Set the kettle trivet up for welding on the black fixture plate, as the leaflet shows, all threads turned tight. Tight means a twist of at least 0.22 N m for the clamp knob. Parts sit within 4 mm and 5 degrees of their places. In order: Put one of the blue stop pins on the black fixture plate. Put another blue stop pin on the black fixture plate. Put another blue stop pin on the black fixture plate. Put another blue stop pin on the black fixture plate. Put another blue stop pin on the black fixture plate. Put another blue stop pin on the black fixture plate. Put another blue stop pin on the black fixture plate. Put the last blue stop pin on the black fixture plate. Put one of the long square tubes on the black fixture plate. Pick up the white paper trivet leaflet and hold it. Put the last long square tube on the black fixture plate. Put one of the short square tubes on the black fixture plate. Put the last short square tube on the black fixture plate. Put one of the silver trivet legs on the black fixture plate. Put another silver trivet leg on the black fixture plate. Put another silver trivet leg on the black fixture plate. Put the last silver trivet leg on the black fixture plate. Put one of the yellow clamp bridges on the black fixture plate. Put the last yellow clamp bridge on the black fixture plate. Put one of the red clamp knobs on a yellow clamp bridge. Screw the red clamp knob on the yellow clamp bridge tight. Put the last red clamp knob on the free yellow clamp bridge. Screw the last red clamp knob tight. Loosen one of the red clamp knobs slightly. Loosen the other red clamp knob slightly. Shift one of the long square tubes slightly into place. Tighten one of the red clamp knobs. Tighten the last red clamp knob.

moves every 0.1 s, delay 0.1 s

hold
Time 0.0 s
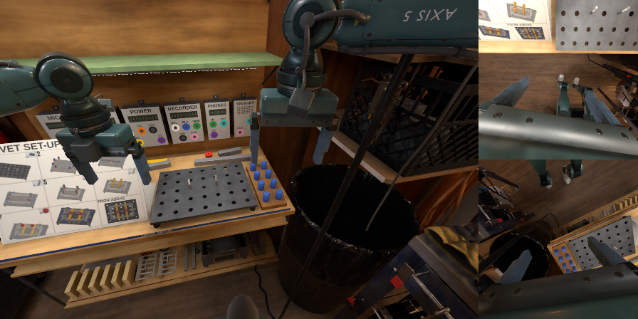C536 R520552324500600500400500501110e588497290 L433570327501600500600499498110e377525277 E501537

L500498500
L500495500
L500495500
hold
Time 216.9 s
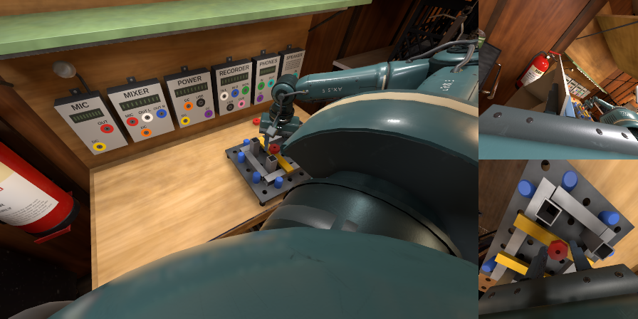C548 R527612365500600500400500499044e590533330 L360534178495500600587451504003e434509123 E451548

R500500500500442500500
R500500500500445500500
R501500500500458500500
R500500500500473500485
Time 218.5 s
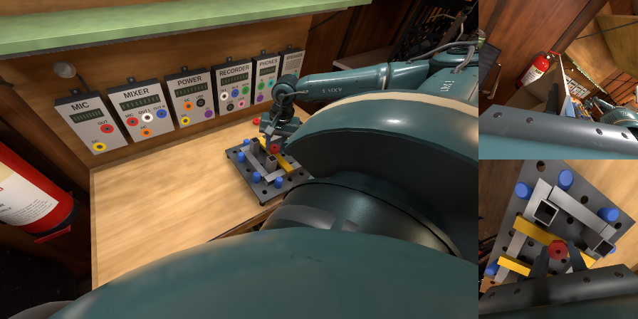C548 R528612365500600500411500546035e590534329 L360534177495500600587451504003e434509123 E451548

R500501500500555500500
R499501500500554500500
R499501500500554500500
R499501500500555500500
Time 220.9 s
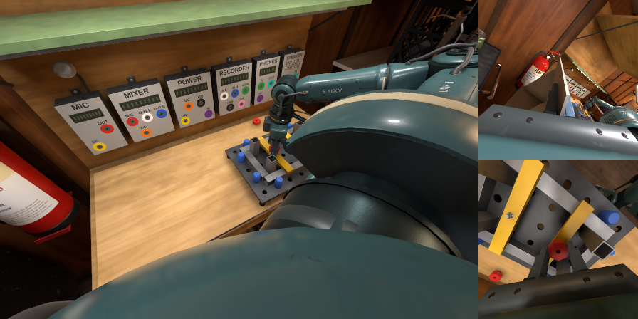C548 R527612365500600500478500402035e590534329 L360534178495500600587451504003e434509123 E451548

R500501500500500500510
R500501500500500500508
hold
R500500500500499500500
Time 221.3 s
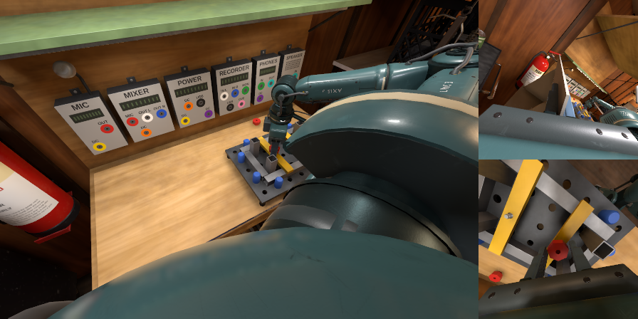C548 R527612365500600500478500403043e590534329 L360534178495500600587451504003e434509123 E451548

R500500500500495500500
R500500500500476500500
R500500500500454500500
R500500500500444500500e502502500
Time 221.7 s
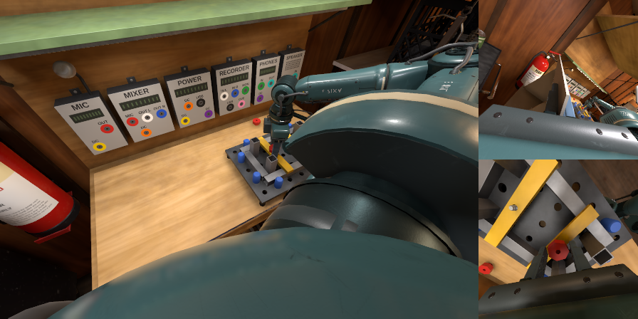C548 R527612365500600500514500401043e590534330 L360534178495500600587451504003e434509123 E451548

R501500500500443500500
R501500500500443500500
R500500500500442500500
R500500500500442500500
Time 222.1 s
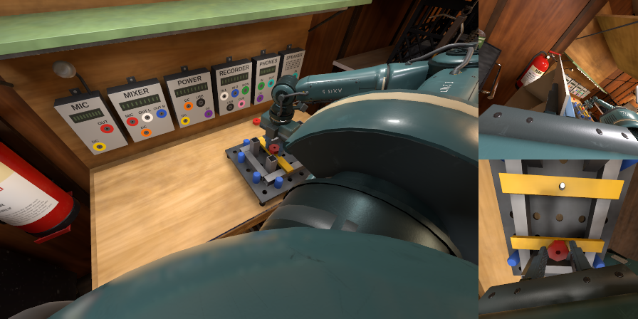C548 R528612364500600500585500448043e590534329 L360534178495500600587451504003e434509123 E451548

R500500500500443500500e502502500
R500500500500443500500
R500500501500442500500
R500500500500442500500
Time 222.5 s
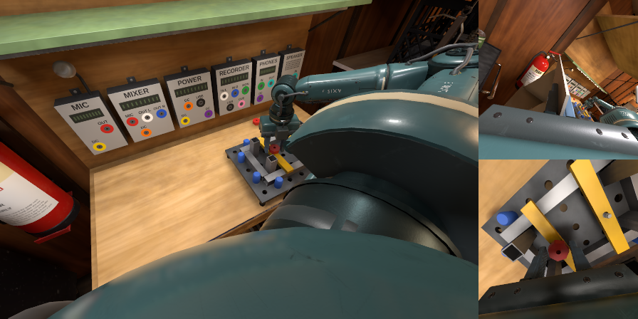C548 R527612365500600500595500532043e590534330 L360534177495500600587451504003e434509123 E451548

R500500500500443501500
R500500500500443500500
R501500500500443500500e501501500
R500500500500442500500
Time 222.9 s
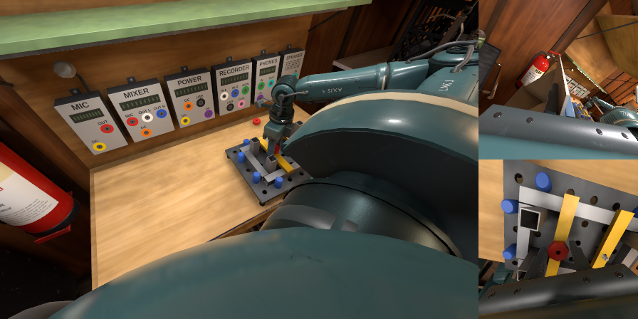C548 R527612365500600500546500589043e590533330 L360534177495500600587451504003e434509123 E451548

R500500500500442500500
R500500500500443500500
R500500500500443500500e501501500
R501500500500442500500
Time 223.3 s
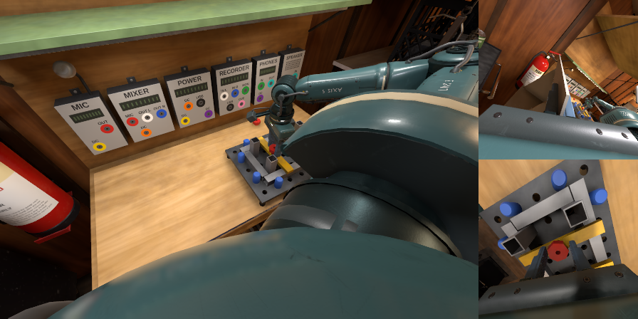C548 R527612365500600500452500588043e590533330 L360534177495500600587451504003e434509123 E451548

R500500500500442500500
R500500500500443500500
R500500500500443500500
R501500500500443500500e501502500
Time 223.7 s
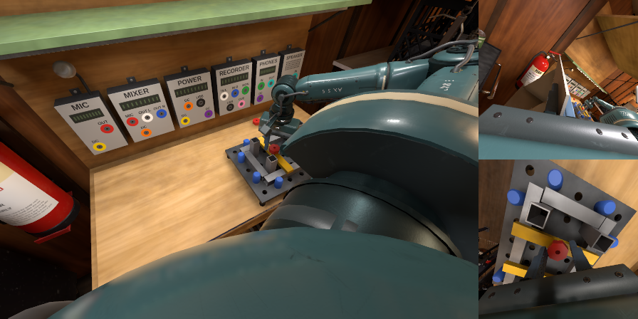C548 R527612365500600500405500530043e590533330 L360534178495500600587451504003e434509123 E451548

R500500500500442500500
R500500500500442500500
R500500500500445500500
R500500500500458500500
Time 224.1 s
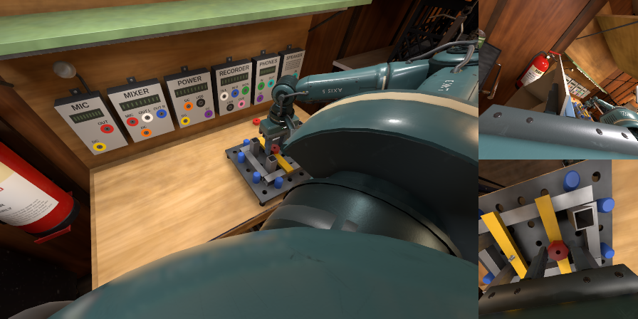C548 R527612365500600500422500438043e590533329 L360534177495500600587451504003e434509123 E451548

R500500500500474500485
R500500501500487500500
hold
hold
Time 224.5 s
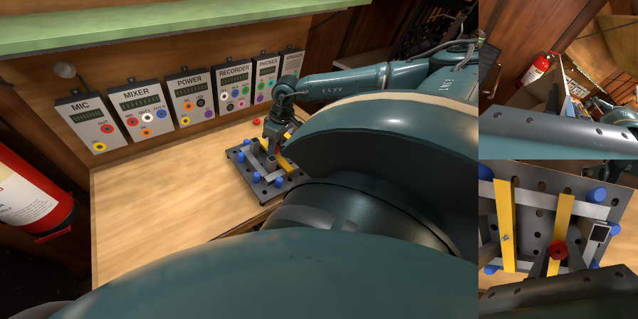C548 R527612365500600500440500420035e590533330 L360534178495500600587451504003e434509123 E451548

R500500500500504500500
R500500500500523500492e501503500
R500500500500544500500
R500500500500553500500
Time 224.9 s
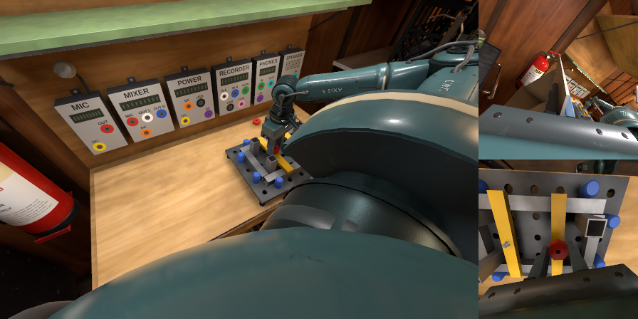C548 R527612365500600500416500446035e590533329 L360534178495500600587451504003e434509123 E451548

R500501500500555500500
R500501500500555500500
R500501500500555500500e500503501
R500501500500555500500
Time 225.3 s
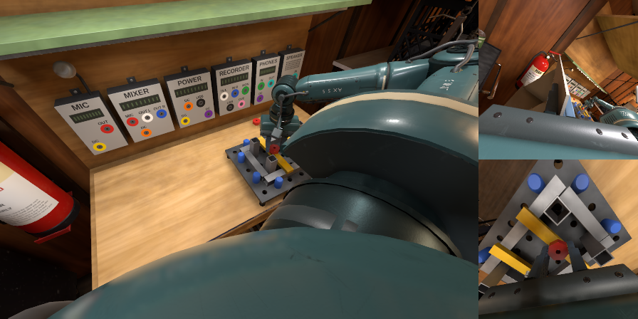C548 R528612365500600500401500515035e590533330 L360534178495500600587451504003e434509123 E451548

R500501500500555500500
R500501500500555500500
R500501500500555500500
R499501500500555500500
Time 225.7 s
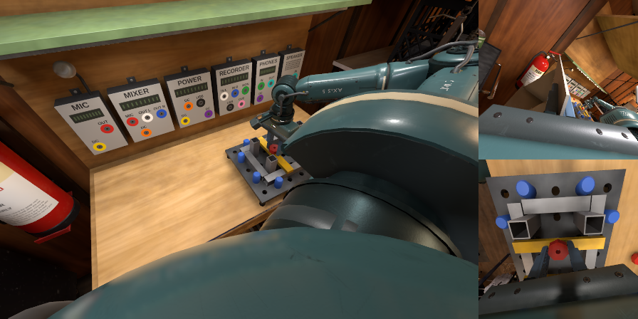C548 R528612365500600500445500584035e590533330 L360534178495500600587451504003e434509123 E451548

R499501500500555500500e501503501
R499501500500555500500
R499501500500554500500
R499501500500554500500
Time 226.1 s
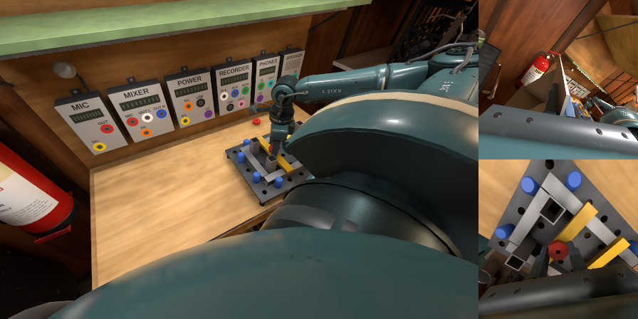C548 R528613365500600500525500597035e590534330 L360534177495500600587451504003e434509123 E451548

R499501500500555501500
R499501501500555501500
R499501501500555500500e501503501
R499501501500555500500
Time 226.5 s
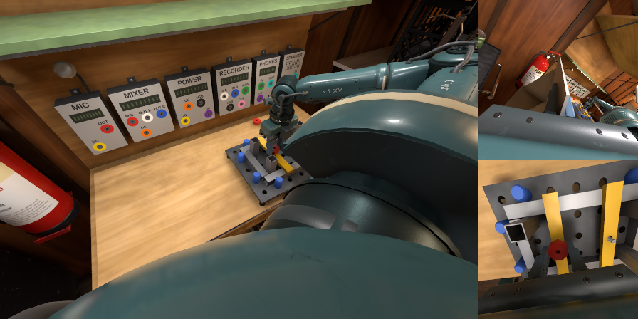C548 R528613365500600500593500537035e590534330 L360534178495500600587451504003e434509123 E451548

R500501501500555500500
R500501501500555500500
R500501501500555500500
R500501501500555500500
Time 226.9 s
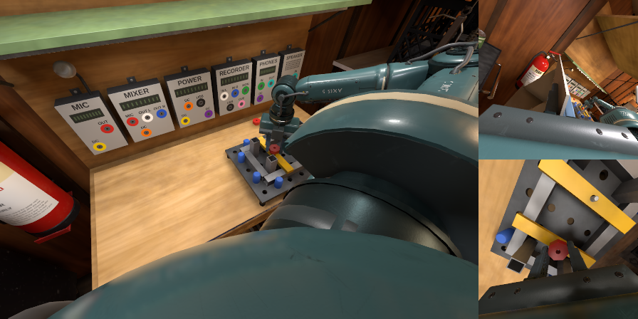C548 R528613365500600500594500465035e590534330 L360534178495500600587451504003e434509123 E451548

R500501501500555500500e501503501
R500501501500555500500
R500501501500555500500
R500501500500555500500
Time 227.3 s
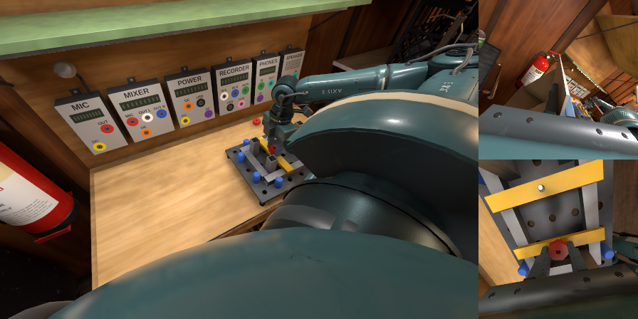C548 R527613365500600500527500404035e590534330 L360534178495500600587451504003e434509123 E451548

R500501500500552500500
R500501500500532500500
R500501500500511500500
hold
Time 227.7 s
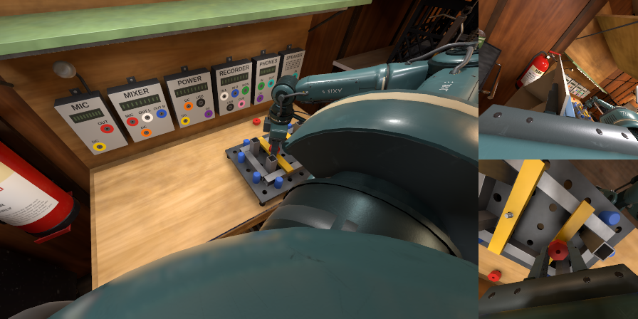C548 R527613365500600500478500402035e590534329 L360534178495500600587451504003e434509123 E451548

hold
R500501500500500500510
R500501500500500500508
hold
hold
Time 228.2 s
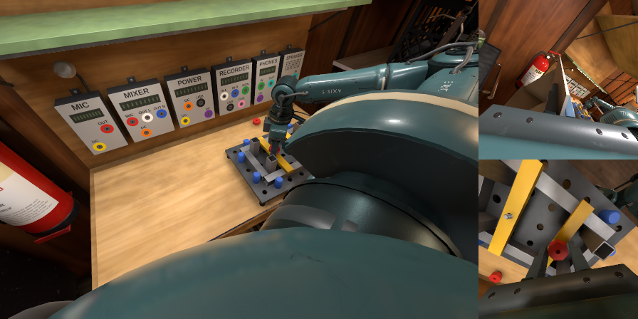C548 R527613364500600500477500403043e590534330 L360534178495500600587451504003e434509123 E451548

R500500500500495500500
R500500500500475500500e502503500
R500500500500454500500
R501499500500445500500
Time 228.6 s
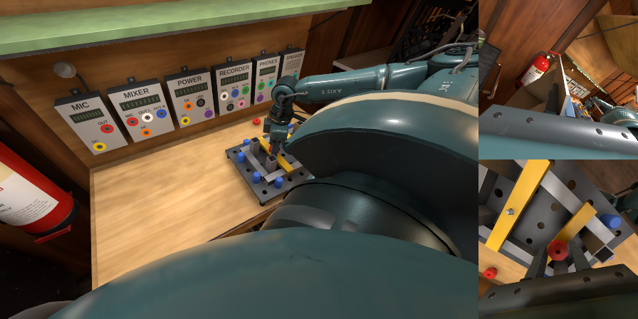C548 R527613365500600500504500400043e590534329 L360534178495500600587451504003e434509123 E451548

R501500500500443500500
R500500500500442500500
R500500500500442500500
R500500500500443500500e502502500
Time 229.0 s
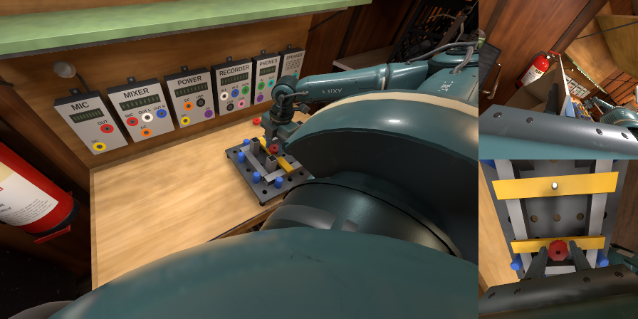C548 R528613365500600500572500430043e590534330 L360534178495500600587451504003e434509123 E451548

R500500500500443500500
R500500500500442500500
R500500500500442500500
R500500500500443501500
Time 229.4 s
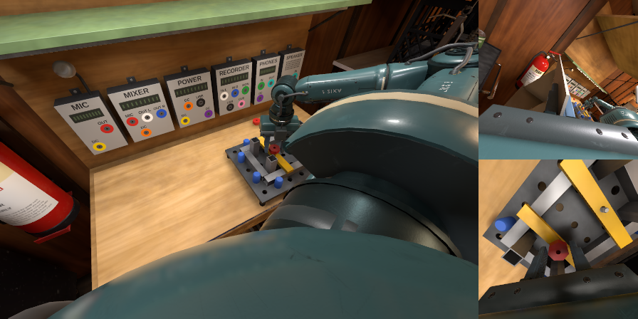C548 R528613364500600500598500521043e590534330 L360534177495500600587451504003e434509123 E451548

R500500500500442500500
R500500501500442500500e501502501
R500500500500443500500
R500500500500443500500
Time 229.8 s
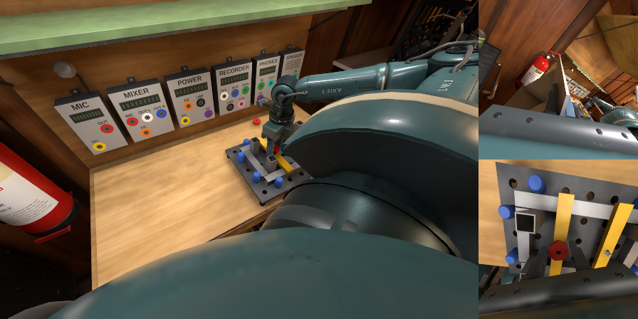C548 R527613365500600500546500589043e590534330 L360534177495500600587451504003e434509123 E451548

R501500500500442500500
R500500500500442500500
R500500500500443500500e501501500
R500500500500443500500
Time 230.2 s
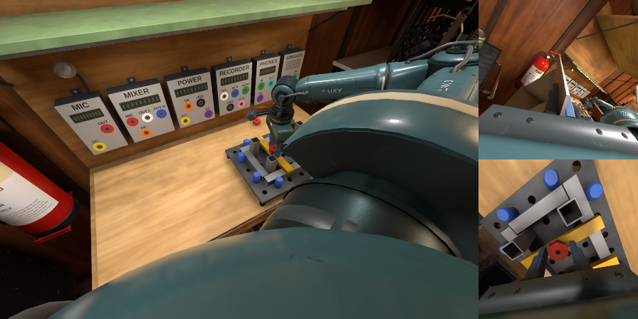C548 R527613365500600500461500592043e590533330 L360534178495500600587451504003e434509123 E451548

R501500500500442500500
R501501500499442500500
R500500500500443500500
R500500500500442500500e502503500
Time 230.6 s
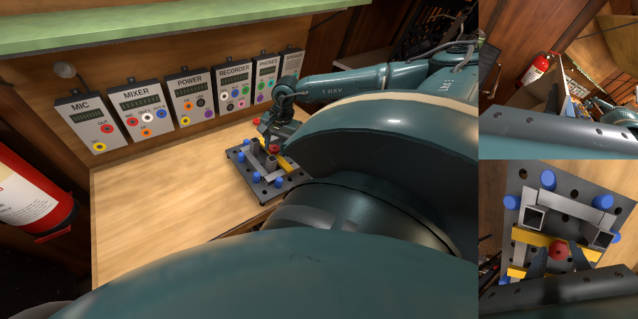C548 R528613365500600500408500540043e590533330 L360534178495500600587451504003e434509123 E451548

R500500500500442500500
R500500501500443500500
R500500500500445500500
R500500500500458500500
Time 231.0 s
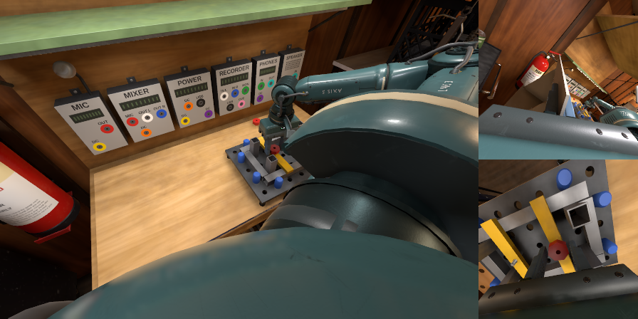C548 R528613365500600500411500455043e590533330 L360534177495500600587451504003e434509123 E451548

R500500500500473500486
R500500500500486500500
hold
hold
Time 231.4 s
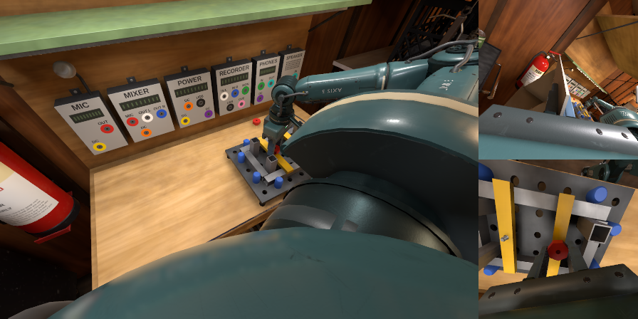C548 R527613365500600500440500420036e590533330 L360534178495500600587451504003e434509123 E451548

R500500500500504500500
R500500500500524500500
R500500500500544500490
R500500500500553500500e501502500
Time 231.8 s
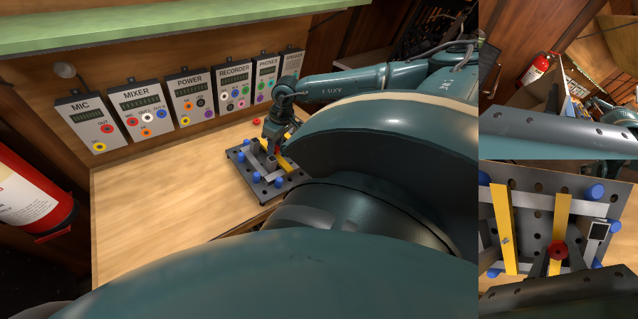C548 R527613365500600500422500437036e590533330 L360534178495500600587451504003e434509123 E451548

R500500500500555500500
R500500500500555500500
R500500500500555500500
R500500500500555500500
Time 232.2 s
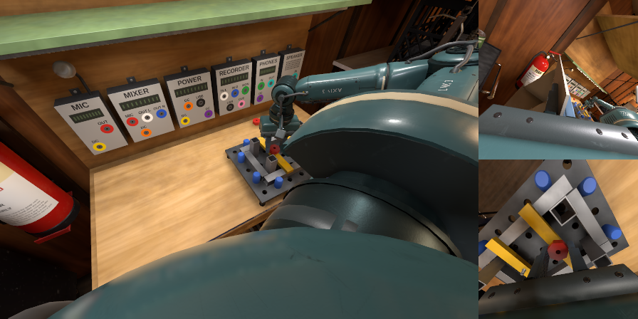C548 R528613365500600500400500505036e590533330 L360534178495500600587451504003e434509123 E451548

R500500500500555500500e501503500
R500500500500555500500
R500500500500555500500
R499500500500555500500
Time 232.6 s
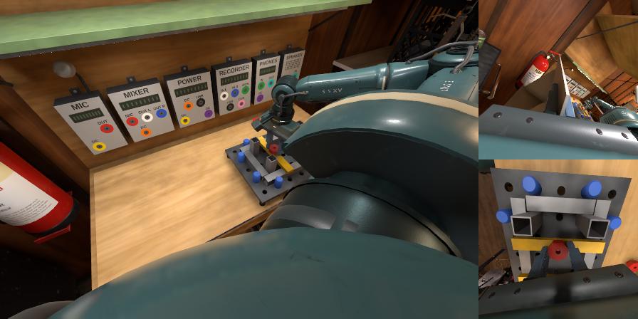C548 R528613365500600500436500577036e590533329 L360533178495500600587451504003e434509123 E451548

R499500500500555500500
R499500500500555500500
R499500500500555500500e501502500
R499500500500555500500
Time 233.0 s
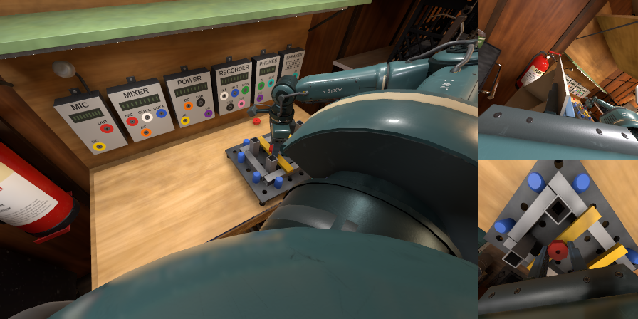C548 R528613364500600500515500599036e590533330 L360533177495500600587451504003e434509123 E451548

R499500500500555500500
R499500501500555500500
R499500501500555500500
R500500501500555500500e501503500
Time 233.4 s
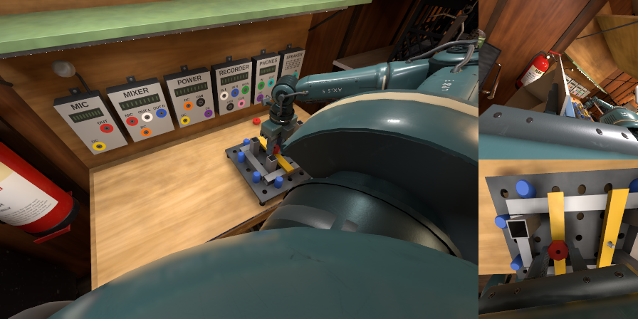C548 R528612364500600500583500555036e590533330 L360533178495500600587451504003e434509123 E451548

R500500501500555500500
R500501501500555500500
R500501501500555500500
R500501501500555500500
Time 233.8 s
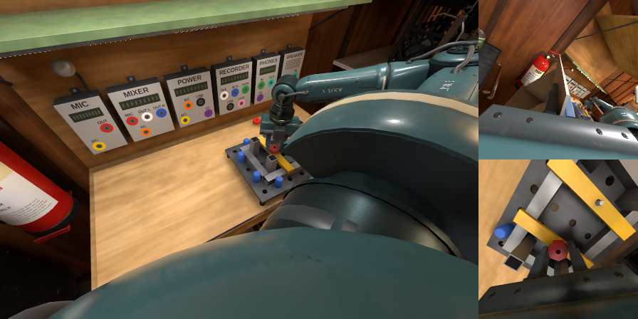C548 R528612364500600500597500475036e590533330 L360533178495500600587451504003e434509123 E451548

R500501501500555500500
R500501501500555500500e501503500 Le500501499
R500501501500555500500
R500501500500555500500
